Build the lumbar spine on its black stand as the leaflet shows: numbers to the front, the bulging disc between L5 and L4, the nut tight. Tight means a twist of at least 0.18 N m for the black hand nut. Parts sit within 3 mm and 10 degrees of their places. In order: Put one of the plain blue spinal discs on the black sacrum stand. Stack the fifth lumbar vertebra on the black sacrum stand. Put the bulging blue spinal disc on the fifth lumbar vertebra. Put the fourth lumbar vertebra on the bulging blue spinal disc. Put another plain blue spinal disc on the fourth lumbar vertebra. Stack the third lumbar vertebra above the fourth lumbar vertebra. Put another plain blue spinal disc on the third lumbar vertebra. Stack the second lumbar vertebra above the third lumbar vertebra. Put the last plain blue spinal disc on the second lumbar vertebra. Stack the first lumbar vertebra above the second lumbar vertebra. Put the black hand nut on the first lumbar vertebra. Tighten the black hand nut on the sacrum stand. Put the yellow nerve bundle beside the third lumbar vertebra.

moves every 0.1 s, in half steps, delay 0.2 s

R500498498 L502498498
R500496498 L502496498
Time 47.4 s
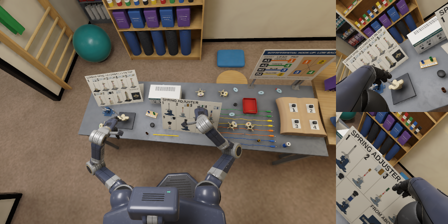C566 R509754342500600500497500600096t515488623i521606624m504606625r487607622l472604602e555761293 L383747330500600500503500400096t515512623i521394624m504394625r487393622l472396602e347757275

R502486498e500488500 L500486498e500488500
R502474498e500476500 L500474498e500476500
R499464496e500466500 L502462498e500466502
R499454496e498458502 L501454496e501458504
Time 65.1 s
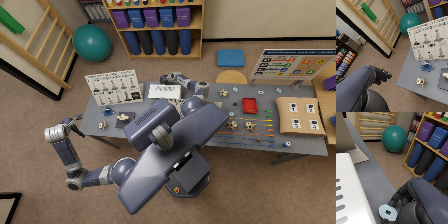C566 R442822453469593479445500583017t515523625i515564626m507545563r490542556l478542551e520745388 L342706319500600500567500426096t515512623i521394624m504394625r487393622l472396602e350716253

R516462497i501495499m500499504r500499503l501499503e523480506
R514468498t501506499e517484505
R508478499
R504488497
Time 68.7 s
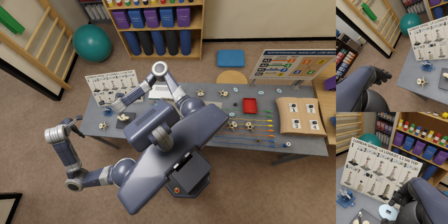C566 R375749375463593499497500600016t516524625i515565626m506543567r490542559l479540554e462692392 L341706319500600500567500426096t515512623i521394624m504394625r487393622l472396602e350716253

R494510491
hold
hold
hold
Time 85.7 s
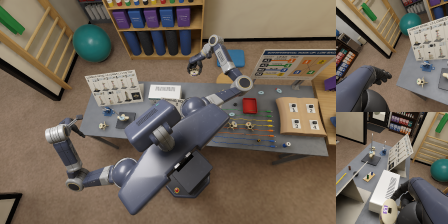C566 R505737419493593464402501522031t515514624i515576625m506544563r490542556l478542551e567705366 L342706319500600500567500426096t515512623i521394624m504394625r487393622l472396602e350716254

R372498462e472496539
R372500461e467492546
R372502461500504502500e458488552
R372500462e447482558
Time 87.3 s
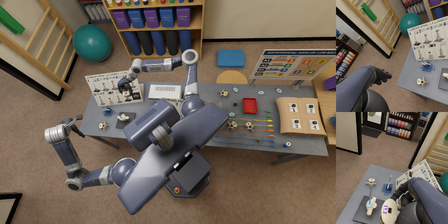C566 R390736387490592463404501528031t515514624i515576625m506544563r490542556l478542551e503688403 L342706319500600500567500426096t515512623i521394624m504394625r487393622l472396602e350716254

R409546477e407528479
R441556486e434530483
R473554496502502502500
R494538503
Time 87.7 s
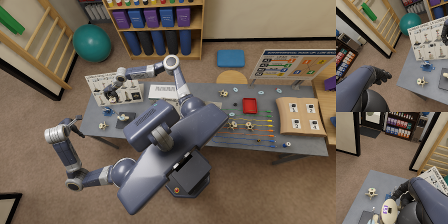C566 R367743380490592463404501529031t515514624i515576625m506544563r490542556l478542551e478690399 L341706319500600500567500426096t515512623i521394624m504394625r487393622l472396602e350716254

R502516502
R504504499
R504500499
hold
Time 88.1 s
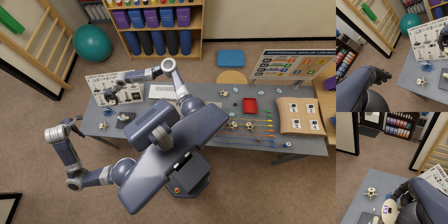C566 R364750380489593464405500530031t515514624i515576625m506544563r490542556l478542551e474695398 L342706319500600500567500426096t515512623i521394624m504394625r487393622l472396602e350716254

hold
hold
R506498501
hold
R504498501
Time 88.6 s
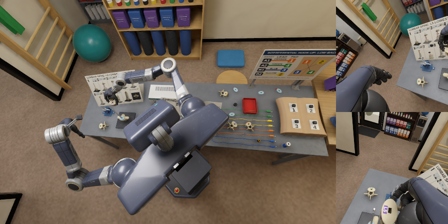C566 R364750380489593464405500530031t515514624i515576625m506544563r490542556l478542551e474695398 L342706319500600500567500426096t515512623i521394624m504394625r487393622l472396602e350716254

hold
hold
R498500490
R493500481502500502500
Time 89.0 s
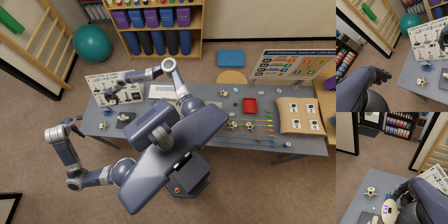C566 R365750380489593464405500530031t515514624i515576625m506544563r490542556l478542551e474695399 L342706319500600500567500426096t515512623i521394624m504394625r487393622l472396602e350716254

R489502471506502501500
R487502468506502501500
R489502471504500501500
R493504481e484490490
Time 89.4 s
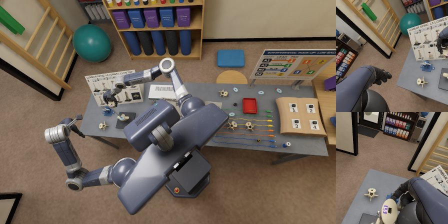C566 R363751376488594467405499531031t515514624i515576625m506544563r490542556l478542551e472693397 L342706319500600500567500426096t515512623i521394624m504394625r487393622l472396602e350716254

R498504490502500502500e489494494
R501504496
R504506497
R504506499
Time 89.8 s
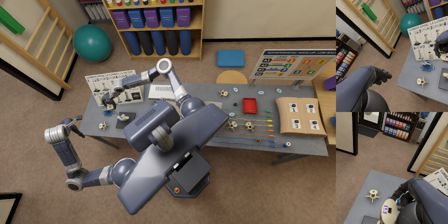C566 R360752372487594469405497530031t515514624i515576625m506544563r490542556l478542551e469691396 L341706319500600500567500426096t515512623i521394624m504394625r487393622l472396602e350716254

R504504499
R502504500
R502506500
R504506499
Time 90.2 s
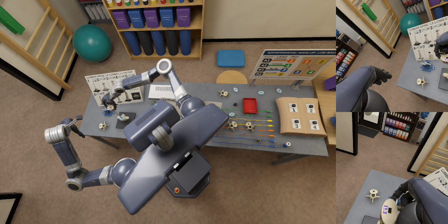C566 R360753372487594469405497530031t515514624i515576625m506544563r490542556l478542551e469692396 L342706319500600500567500426096t515512623i521394624m504394625r487393622l472396602e350716254

hold
hold
hold
R502506500
R502512500
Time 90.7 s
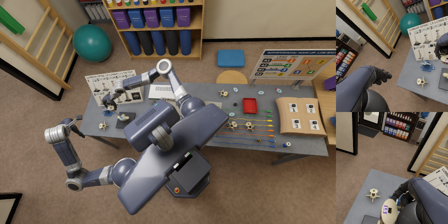C566 R360755372487594469405497530031t515514624i515576625m506544563r490542556l478542551e469693396 L342706319500600500567500426096t515512623i521394624m504394625r487393622l472396602e350716254

R504516499
R504514499
R504514499
R504522499
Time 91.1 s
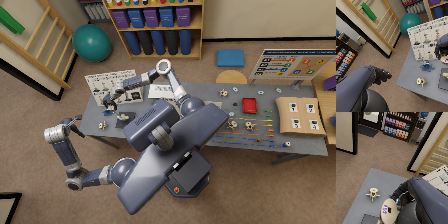C566 R360757372487594469405497530031t515514624i515576625m506544563r490542556l478542551e468694396 L342706319500600500567500426096t515512623i521394624m504394625r487393622l472396602e350716254

R502526500498500498500
R502536502494500499500e494528499
R502550500494500499500
R504560499496500501500
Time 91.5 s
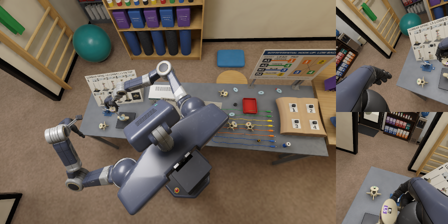C566 R360762372488594468405498530031t516514624i515576625m506544563r490542556l478542551e468697396 L342706319500600500567500426096t515512623i521394624m504394625r487393622l472396602e350716254

R504566499
R502566500e488542492
R504564499500502500500e486538490
R504562499e490544489
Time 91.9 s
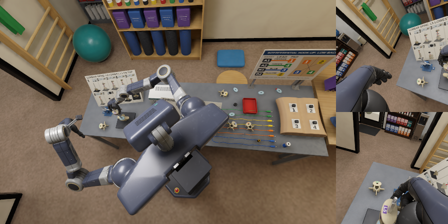C566 R360775373488593464405499530031t516514624i515576625m506544563r490542556l478542551e467707395 L342706319500600500567500426096t515512623i521394624m504394625r487393622l472396602e350716254

R502562500e492546487
R504558499e494544487
R504544499e494534489
R504530499e494526491
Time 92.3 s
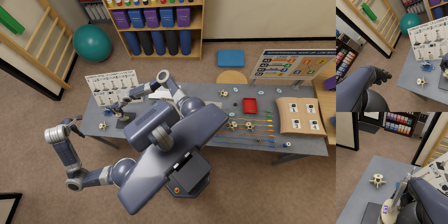C566 R360789372488593464405500531031t516514624i515576625m506544563r490542556l478542551e465715393 L342706319500600500567500426096t515512623i521394624m504394625r487393622l472396602e350716254

R502518500500498500500e499518492
R502510500500496500500
hold
hold
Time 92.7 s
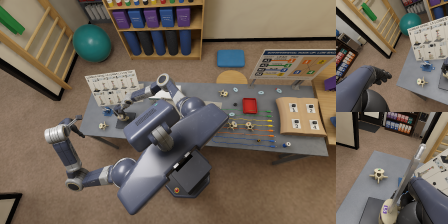C566 R361797372488593464405500530031t516514624i515576625m506544563r490542556l478542551e464721391 L342706319500600500567500426096t515512623i521394624m504394625r487393622l472396602e350716254

hold
Rt500515498i501487498m500501500
Rt500505500i500496500m500501500
Rt500499500i500501500m500499500
Rt500498500i500502500m500499500
Rt500497500i500503500
Rt500496500i500504500
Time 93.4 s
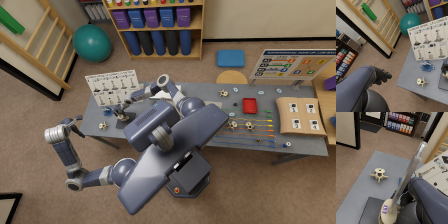C566 R360798373489593464404500529034t516512625i515577625m506544563r490542556l478542551e464722391 L342706319500600500567500426096t515512623i521394624m504394625r487393622l472396602e350716254

Rt499491500i500511500m500499505r500500503l501498502
Rt499494500m500500506r500499504l501498505
Rt499497500m500501507r500498507l500499504
Rm500500506l500499503
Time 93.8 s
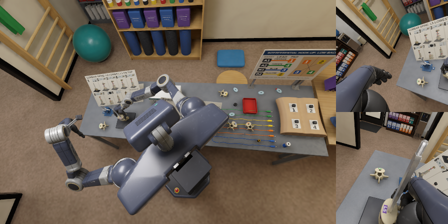C566 R360798373489593464404500529044t516505625i515586626m506543566r490542558l479540552e464722391 L342706319500600500567500426096t515512623i521394624m504394625r487393622l472396602e350716254

Rm500500505r500499505l500500502
Rr500500502
R504496499r500500502l500500502
R504490499
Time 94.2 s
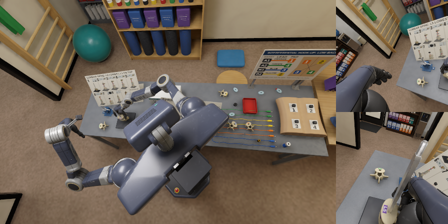C566 R360798373489593464404500529048t515504625i515589625m506544573r490540565l478539557e464722391 L342706319500600500567500426096t515512623i521394624m504394625r487393622l472396602e350716254

R504480501l500500502
R504466501
R505452503
R504436501
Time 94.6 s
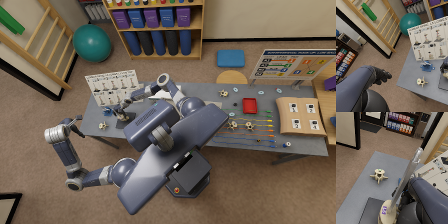C566 R361795373489593464404500529048t515504625i515589625m506544574r490540566l478539559e465721392 L342706319500600500567500426096t515512623i521394624m504394625r487393622l472396602e350716254

R502420502e508450513
R504408501e504442512
R504402501e506444509
R502400500e507448507
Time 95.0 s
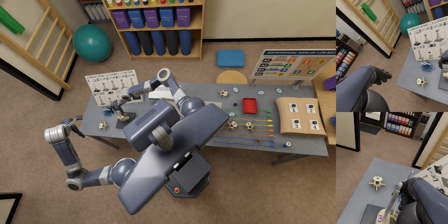C566 R361780373489593464404500530048t515504625i515589625m506544574r490540566l478539559e466712395 L342706319500600500567500426096t515512623i521394624m504394625r487393622l472396602e350716254

R502402498e507454503
R504412497e506458501
R504424497e506464499
R501448496e497474496
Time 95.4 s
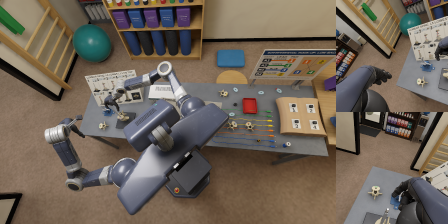C566 R361758373489593464404500530048t515504625i515589625m506544574r490540566l478539559e468699396 L342706319500600500567500426096t515512623i521394624m504394625r487393622l472396602e350716254

R501472494e495490497
R501488496
hold
hold
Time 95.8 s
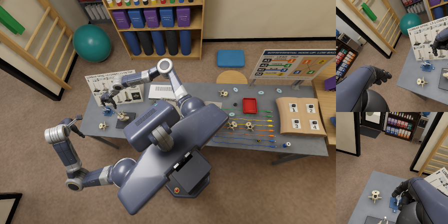C566 R361749373489593464404500529048t515504625i515589625m506544574r490540566l478539559e469692396 L342706319500600500567500426096t515512623i521394624m504394625r487393622l472396602e350716254

B499498498
B497493490
B494487480
B490479469
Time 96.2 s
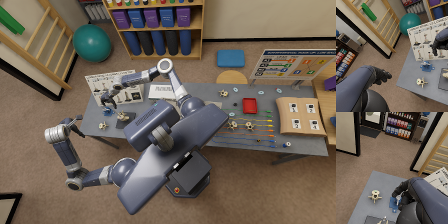C566 R361749373489593464405500530048t515504625i515589625m506544574r490540566l478539559e470692396 L342706320500600500567500426096t515512623i521394624m504394625r487393622l472396602e351716254

B486472459
B483466450
B481462443
B478458436
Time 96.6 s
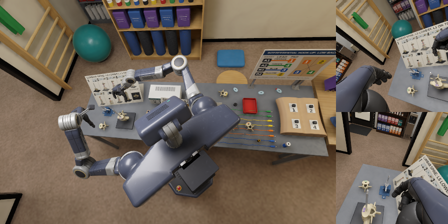C566 R383749388485593466408500540048t515504625i515589625m506544574r490540566l478539559e490692399 L358706337500600500558500419096t515512623i521394624m504394625r487393622l472396602e358716268

B476454431
B474451427
B473450424
B472449422
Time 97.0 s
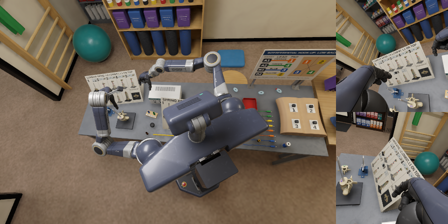C566 R428749410478593469418500558048t515504625i515589625m506544574r490540566l478539559e533692399 L394706365500600500541500409096t515512623i521394624m504394625r487393622l472396602e379716296

B473449422
B474450425
B475453428
B476456433
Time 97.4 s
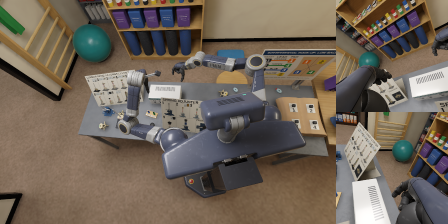C566 R487749422471593475434500576048t515504625i515589625m506544574r490540566l478539559e585692387 L443706387500600500518500402096t515512623i521394624m504394625r487393622l472396602e411716324

B479459439
B482464446
B485470454
B488476464
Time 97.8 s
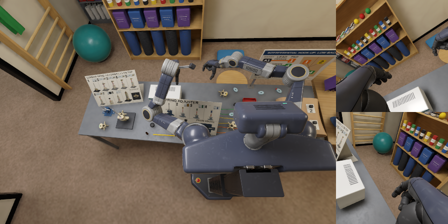C566 R537749422467593482451500587048t515504625i515589625m506544574r490540566l478539559e627692366 L486706396500600500498500400096t515512623i521394624m504394625r487393622l472396602e444716341

B492482474
B495489484
R494500499
hold
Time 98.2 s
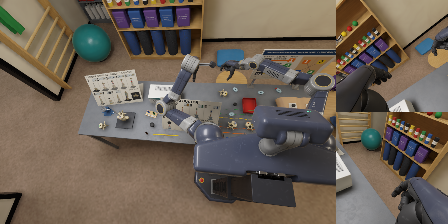C566 R562749418465593485460500592048t515504625i515589625m506544574r490540566l478539559e649693351 L509706397500600500488500401096t515512623i521394624m504394625r487393622l472396602e463716348

hold
hold
hold
hold
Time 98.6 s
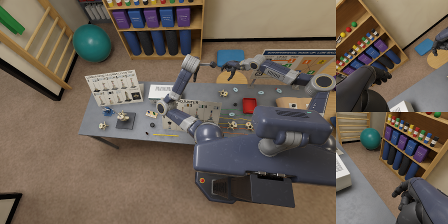C566 R561749418466593485460500592048t515504625i515589625m506544574r490540566l478539559e650693350 L508706398500600500487500401096t515512623i521394624m504394625r487393622l472396602e465716348

hold
hold
hold
R513500492500508500500t500504500i500495500
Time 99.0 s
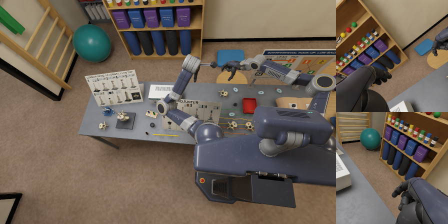C566 R562749417465593485461500592048t515504625i515589625m506544574r490540566l478539559e650692350 L509706397500600500487500401096t515512623i521394624m504394625r487393622l472396602e465716348

R528498483500518500500t500511500i500489500
R541498477500528500500
R550500473500534500500t500503500i500495500
R556506472500536500500t500502500i500498500e519438470
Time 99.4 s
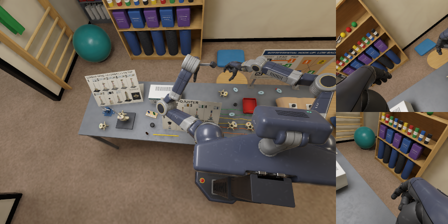C566 R566749416464593489469500595037t515511625i515581625m506544574r490540566l478539559e653689348 L509706397500600500487500401096t515512623i521394624m504394625r487393622l472396602e465716348

R560512472500536500500t500502500e520456472
R563516475500538500500e530484475
R567520477498538500500t500503500i500495500e529496479
R573528478498536500500t500501500i499500500e529496479
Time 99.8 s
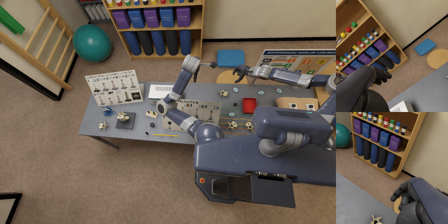C566 R578751410463593499496499600032t515514625i515578625m506544574r490540566l478539559e658677342 L509706397500600500487500401096t515512623i521394624m504394625r487393622l472396602e465716348

R579534477500536500500i500501500e531504479
R584540478500536500500e537516478
R588548481500536500500e537528480
R588554483500534500500e539534479
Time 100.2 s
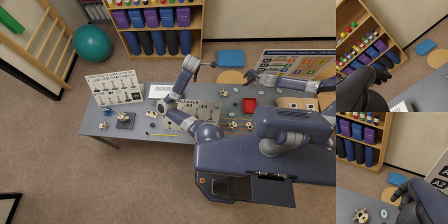C566 R595757406464593509525500597030t515516625i515577625m506544574r490540566l478539559e665677336 L509706397500600500487500401096t515512623i521394624m504394625r487393622l472396602e465716348

R589556485500530500500e535538480
R589558489500528500500e535542478
R587560489500526500500e535548476
R587560489500526500500e532548474
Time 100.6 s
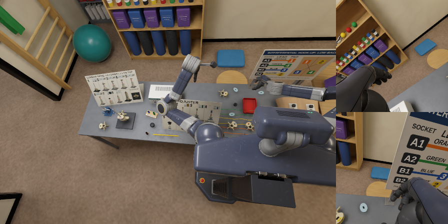C566 R615770403467593518548500588030t515516625i515578625m506544574r490540566l478539559e674684331 L509706397500600500487500401096t515512623i521394624m504394625r487393622l472396602e465716348

R585558490500526500500e528544475
R585558490500526500500e524546476
R588556491500526500500e522544474
R590554493500526498500e518544477
